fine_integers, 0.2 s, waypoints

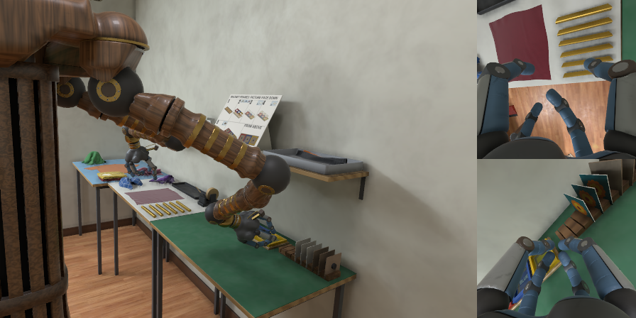R 743 -179 81, 87 -23 -44, -44 8 -89, 18, tips 0 -19 179, 19 0 179, 0 19 179, -19 0 179. L 543 629 195, 30 17 -94, 49 -87 0, 123, tips 0 83 179, 70 0 179, 0 -60 179, 13 0 156. Base. Camera -210 -1042 627, 65 74 -17, 76 -65 5
74346,-17912,8120,-13996,17515,-11185,1782,0,-1879,17861,1876,-20,17873,30,1863,17882,-1878,24,17868,54279,62861,19514,-29112,-7634,-5153,12290,0,8265,17911,6968,17,17866,-24,-5985,17922,1296,0,15619,0,0,0

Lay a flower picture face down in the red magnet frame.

74054,-19397,7982,-12504,17772,-10608,1733,0,-1812,17789,1889,-29,17872,40,1862,17882,-1801,24,17891,54279,62862,19513,-29107,-7634,-5153,12300,0,8265,17917,6977,18,17858,-24,-5971,17916,1320,0,15592,7,8,1
